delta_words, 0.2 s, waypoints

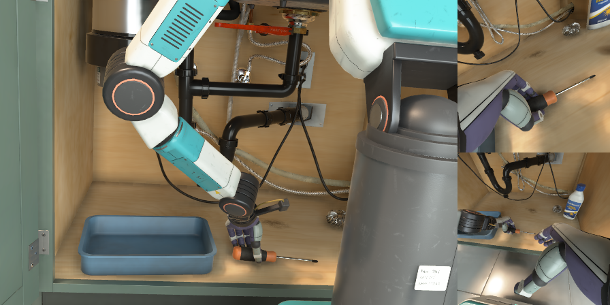R 308 303 841, -60 79 -16, 5 24 97, 93, tips 15 -10 122, 21 103 119, 4 105 123, -13 105 119, -28 102 98. L 111 512 1030, 27 96 2, 7 1 -100, 25, tips 17 -27 121, 20 -67 123, 4 -68 122, -12 -67 119, -28 -65 108. Camera 530, 2 26 97, 100 -9 0

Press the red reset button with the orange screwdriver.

R away 2 tipleft 1 L up 30 tipaway 0 close 14t500475490i500517496m501508498r500504499l500502500
